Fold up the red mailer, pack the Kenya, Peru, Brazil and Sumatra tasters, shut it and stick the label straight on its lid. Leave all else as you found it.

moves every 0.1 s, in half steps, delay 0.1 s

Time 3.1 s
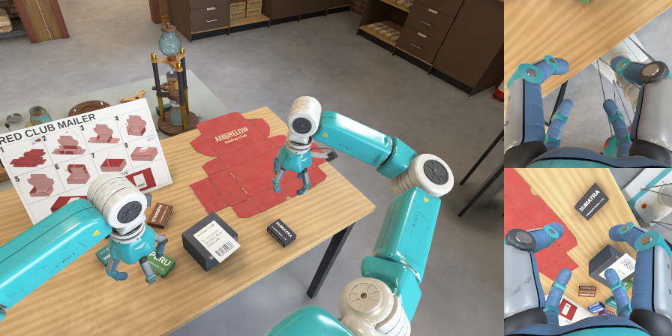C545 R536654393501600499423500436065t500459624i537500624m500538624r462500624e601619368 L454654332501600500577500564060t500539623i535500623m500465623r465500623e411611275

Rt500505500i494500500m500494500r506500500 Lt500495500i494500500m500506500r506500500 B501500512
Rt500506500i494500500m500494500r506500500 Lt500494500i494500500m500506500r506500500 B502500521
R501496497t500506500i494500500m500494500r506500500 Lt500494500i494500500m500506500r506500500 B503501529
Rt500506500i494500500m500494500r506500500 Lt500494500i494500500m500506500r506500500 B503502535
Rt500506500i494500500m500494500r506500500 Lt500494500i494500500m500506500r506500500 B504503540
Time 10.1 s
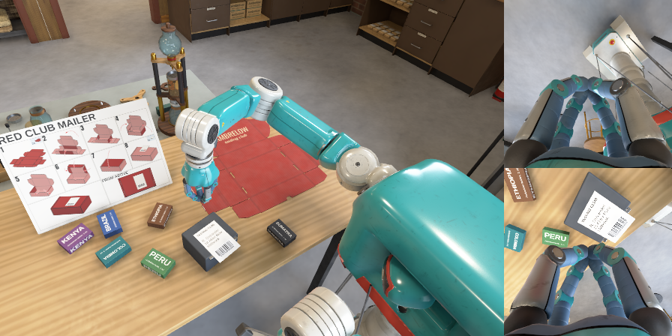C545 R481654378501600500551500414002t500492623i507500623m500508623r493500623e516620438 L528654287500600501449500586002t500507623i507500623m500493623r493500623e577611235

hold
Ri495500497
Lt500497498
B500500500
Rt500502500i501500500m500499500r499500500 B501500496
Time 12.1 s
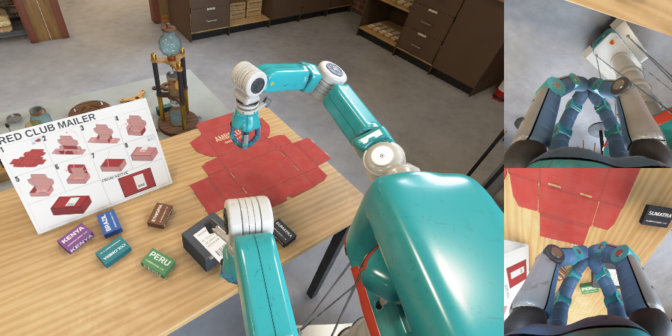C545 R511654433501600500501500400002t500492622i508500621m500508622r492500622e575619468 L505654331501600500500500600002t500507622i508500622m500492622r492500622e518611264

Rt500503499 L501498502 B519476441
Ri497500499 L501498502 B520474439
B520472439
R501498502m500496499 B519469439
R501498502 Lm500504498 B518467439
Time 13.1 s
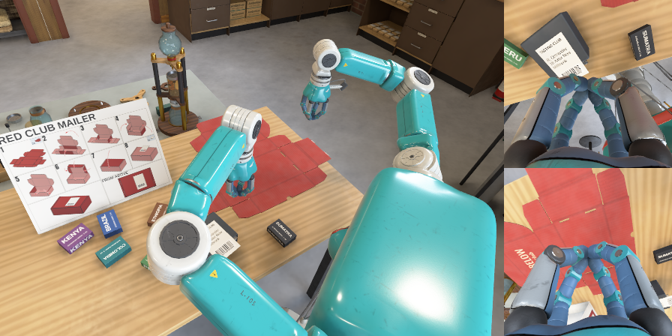C545 R568654471501600499443500418002t500493622i508500622m500507622r492500622e640619462 L504654390501600500557500582001t500507623i508500622m500492622r492500622e476611327

B515452452
B513451455
B511448460
B510446467
R498498501 Lm500504498 B509444471
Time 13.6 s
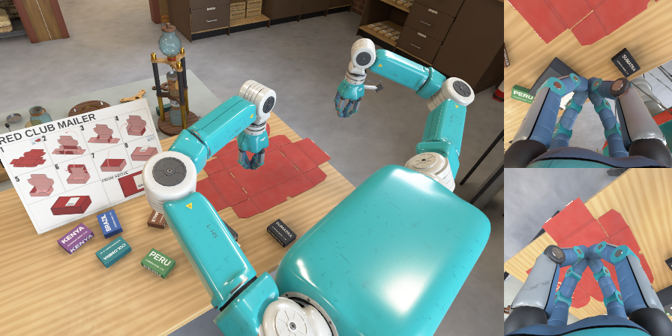C545 R594654475500600499424500434002t500493622i508500622m500507623r492500622e661619450 L513654413501600500576500565001t500507623i508500622m500493622r492500622e470611358

B508442475
Lm500505498 B506441481
B504439487
B503438494
B501436500
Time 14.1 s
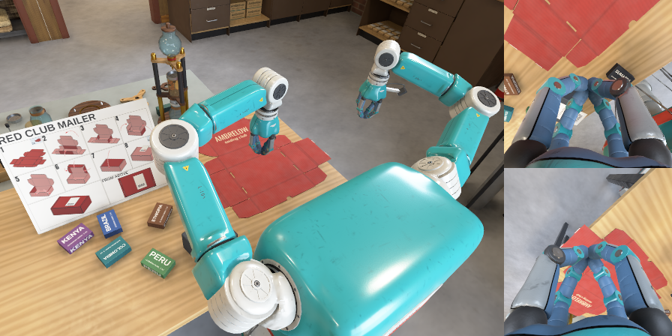C545 R611654476500600499415500447002t500493622i508500622m500507623r492500622e672619441 L520654427501600499585500553001t500507623i508500622m500493622r492500622e469611378

B500435506
R499496496 B499435505
hold
hold
hold
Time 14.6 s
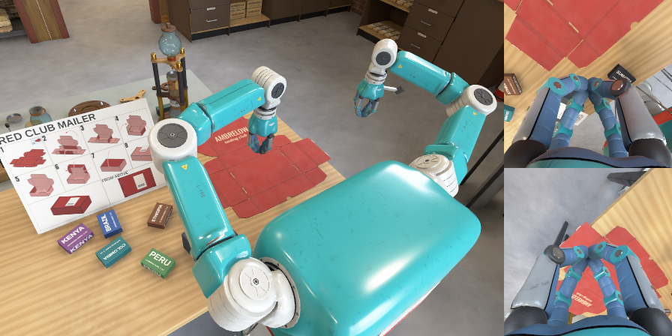C545 R605654477500600499417500444002t500493622i508500622m500507623r492500622e668620445 L517654425501600500583500556001t500507623i508500622m500493622r492500622e468611373

R506498498
Li496500498m500505498
Lr504500498
R496496500
Lt500497499
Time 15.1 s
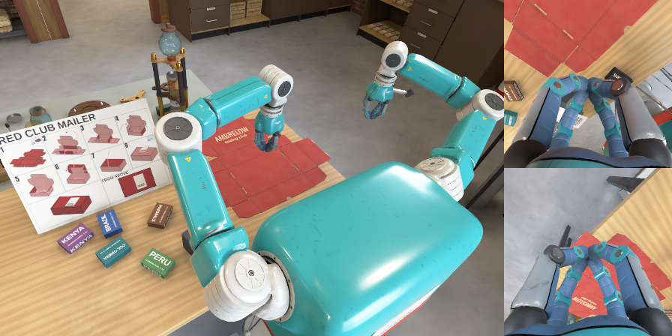C545 R607654477500600499417499445002t500493622i508500622m500507623r492500622e667620446 L518655427501600499584500555001t500507623i508500622m500493622r492500622e468611373

hold
hold
R490512496508472503500 L488512492502502495500 B500499515
R460528497514440507500 L463528483504502488500
R448528493516430509500 L455536468505502485500t500497498
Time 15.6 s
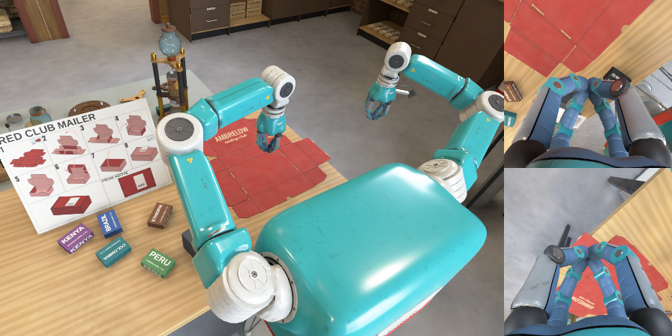C545 R609656476499600502424500436002t500493622i508500622m500507623r492500622e671620443 L519657426503600501585497552000t500507623i508500622m500493623r492500622e464614373

R467530487518430512500 L470530473506504489500
R491532484518436512500 L488532486506508489500
R500530478517440510500 L491530484506510487500
R494528479517438510500 L484530483506510487500
R487532484517436510500 L481532486506510487500
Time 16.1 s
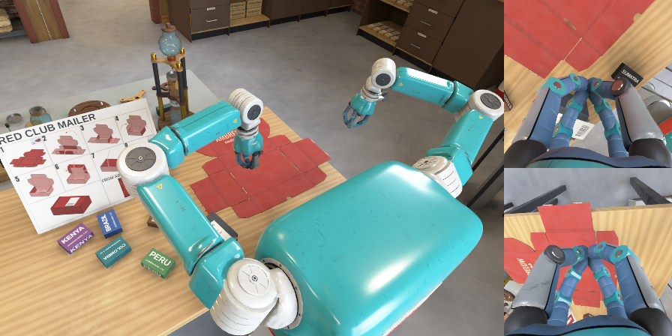C545 R598665473482598512479508403002t500493622i508500622m500507623r492500622e676619439 L510666419516599506586483549000t500507622i508500622m500493623r492500622e451623363

R484532487517436510500 L481534484506508487500m500505498
R483530485515436511500 L479532480506508489500
R481530486515436511500 L479532480506508489500
R482532488517434510500 L480534482506506487500
R483532490517434510500 L481534484506506487500
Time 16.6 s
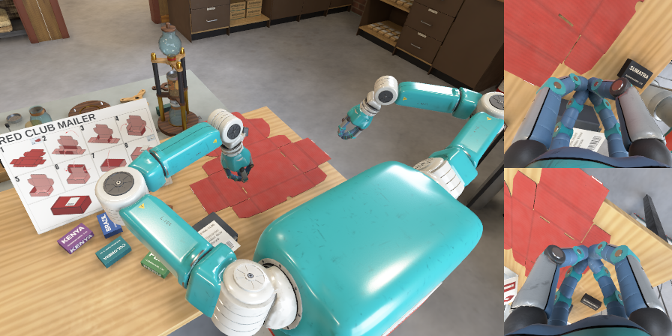C545 R593674469464593510537524410002t500493622i508500622m500507623r492500622e679619435 L505676414528596510587471541000t500507622i508500622m500493623r492500622e442632353

R483532490517436510500 L483534485506508487500
R486534491517436510500 L486538486506508487500
R486536493517434510500 L487540490506506487500
R488538492517434510500e496532510 L490540491506506489500
R491538493517436510500 L493540492506506489500
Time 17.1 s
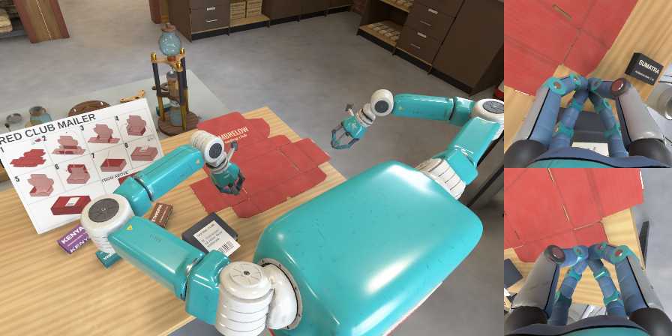C545 R588684467452587498577542452002t500493622i508500622m500507623r492500622e679627437 L501687411540591513584458533000t500507622i508500622m500493623r492500622e438643344

R494538496517434510500 L493542494506508487500
R495540498517434510500 L497542497506508487500
R496540500518434512500 L499542498507506486500i495500498
R499538498517436510500 L499540498506506489500r505500498
R500538500519436510500 L499524498504504494500
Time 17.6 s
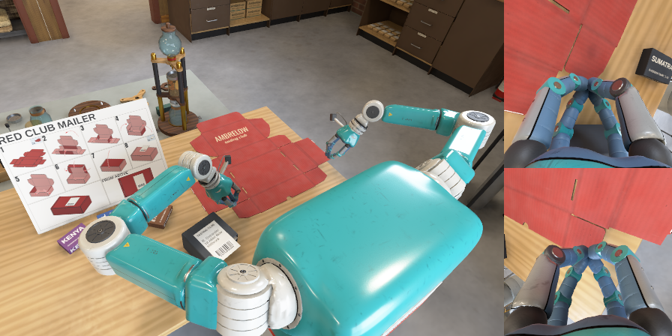C545 R586696466449583480583554511002t500493622i508500622m500507623r492500622e676641441 L500699410552584516580446525000t500507622i508500622m500493623r492500622e437653339

R500536500517438510500
R502522499511462506500
hold
R502498499502498499500
hold
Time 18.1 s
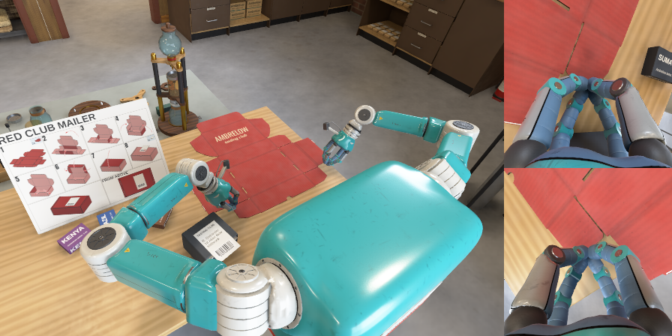C545 R586702465452583470570556544002t500493622i508500622m500507623r492500622e672647442 L500701410553583516580444523000t500507622i508500622m500493623r492500622e437654338

hold
R498522494 L498526501
R494544491 L496552501499500498500
R495544493498500501500 L498552501
R499530496 L503534501
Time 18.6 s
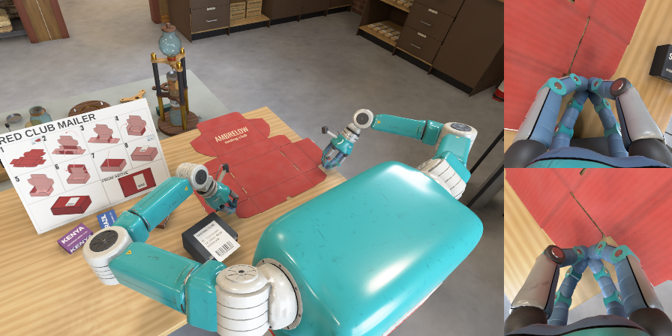C545 R586709465453583470570556544002t500493622i508500622m500507623r492500622e671651442 L499708411554583516579444524000t500507622i508500622m500493623r492500622e439659338

R501516497 L503518497
Lt500496499i496500498
Lr504500498
R501510497499500498500
R501506497m500500499 L500508496
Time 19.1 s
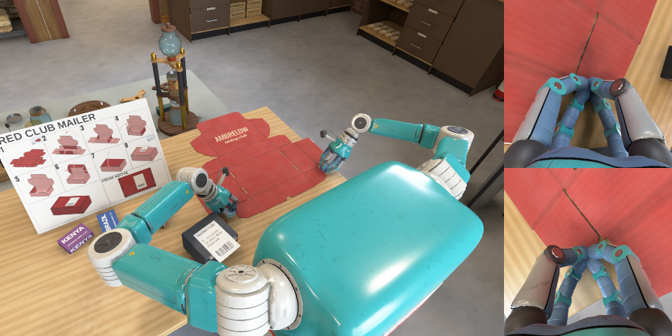C545 R585711465452582470570557544000t500493622i509500622m500505621r492500622e671652442 L499710412554583516580444523000t500507623i508500622m500495622r492500622e439659339

R501494497i497500499 L500496496
R501482497t500502499r502500499 L500482496t500497498i497500498m500502499
R501480497t500499499i501500499m500502500r499500499 L500480496t500500499i500500499m500499500r501500499
Rt500495500i506500500m500508501r494500500 Lt500505499i506500500m500494500r494500500
R499494498t500492501i510500501m500511502r490500501 Lt500508500i509500500m500490500r490500500
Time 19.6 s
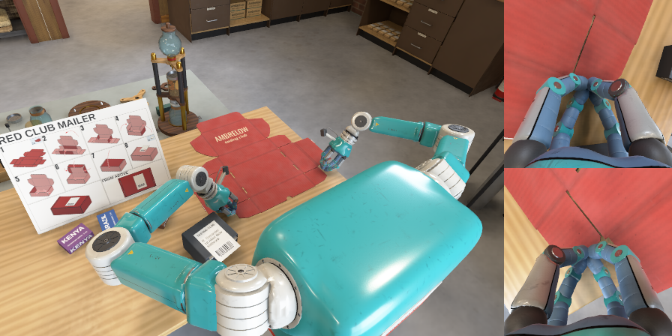C545 R586708464453583470570556544002t500492622i509500622m500507621r491500622e672651442 L499708411554583515579444524000t500507623i509500622m500494623r491500623e438658338

Li509500501m500491501
Ri505500501r495500501 Li506500501r494500501
Rm500502500 Li502500501r498500501
Ri499500500r501500500
Rm500499500 Li499500500r501500500
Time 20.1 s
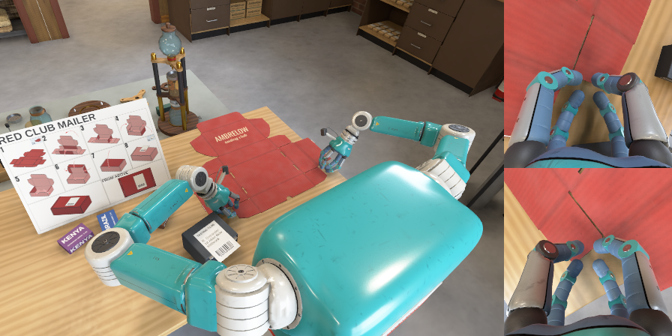C545 R585708464453583470570556544020t500484623i518500623m500517623r482500623e671651442 L499708411554583516579444523017t500515623i518500623m500484623r482500623e438658338

hold
Rt500504500i497500500m500498500r502500500 Lt500496500i497500500m500504500r504500500
Rt500505500i496500500m500496500r504500500 Lt500495500i496500500m500505500r504500500
Rt500505500i496500500m500496500 Li496500500m500505500r505500500
Rt500505500i495500500m500496500r504500500 Lt500495500i495500500m500506500r505500500
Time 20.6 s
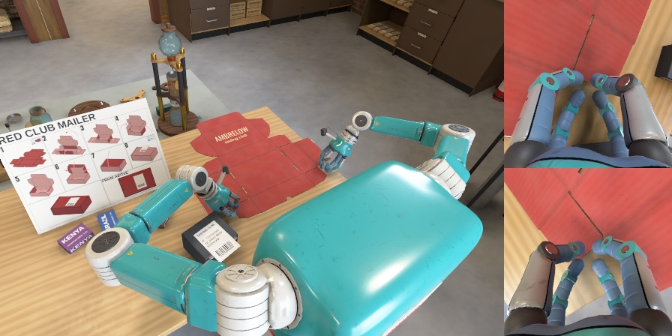C545 R585708464453583470570556544014t500488623i515500623m500515623r485500623e672651442 L499708411554583516579444523011t500511623i515500623m500487624r485500623e438658338

Rt500505500i495500500m500495500r505500500 Lt500495500i495500500m500506500r505500500
Rt500505500i495500500m500495500 Lt500495500i495500500m500506500r506500500
Rt500505500i495500500m500495500r505500500 Lt500495500i494500500m500506500r506500500
Rt500505500i494500500m500495500r505500500 Li494500500r506500500
Ri494500500m500495500r505500500 Li493500499m500504499r507500499
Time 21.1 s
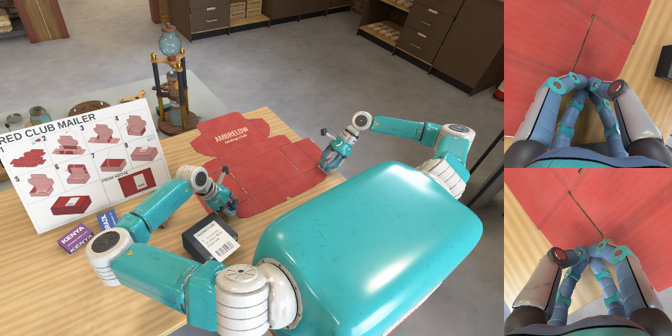C545 R585708464453583470570556544002t500494624i509500624m500509623r490500623e672651442 L499708411554583516579444523000t500506624i510500624m500493625r490500625e438658338

Rt500503499i494500499m500494500r506500500 Lt500496498i494500497m500507497r507500497
Rt500505497i493500496m500495497r506500497 Lt500494497i491500495m500510495r510500495
Rt500506497i491500495m500493496r508500496 Lm500509495r509500495
Rm500494496 Lt500494497m500509495r509500495
R500506500t500506497i490500496m500493497r508500496 L501504497t500494497
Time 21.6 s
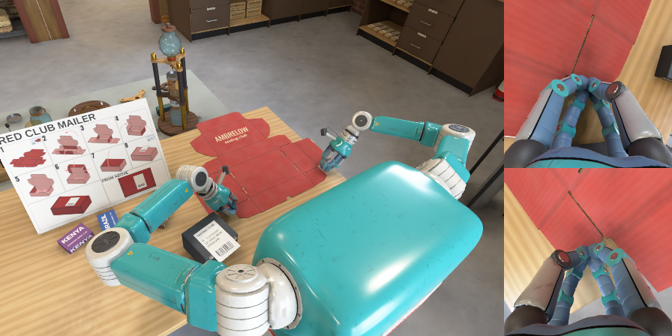C545 R585708464453583470570556544000t500495624i508500625m500507624r492500624e672651442 L499708411554583516579444523000t500505624i508500624m500494625r492500625e438658338

R500512500 L501512497
R501516497i491500496 L500516500
R501516497r507500496 L499518498i492500496
Ri492500495 L499516496m500508496r508500496
R501514497 Li493500497m500507496
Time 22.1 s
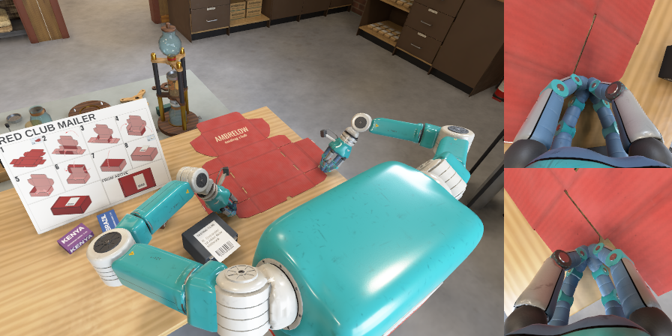C545 R585710465452582471569557544000t500495625i507500625m500506624r492500624e671652442 L500710411554583516580444523000t500505624i508500624m500495624r492500625e439659339

hold
Rt500505496i492500496m500495497 Lt500495497i494500497
hold
R495512493 L504512500
R490508491i493500496 L510510504r507500496
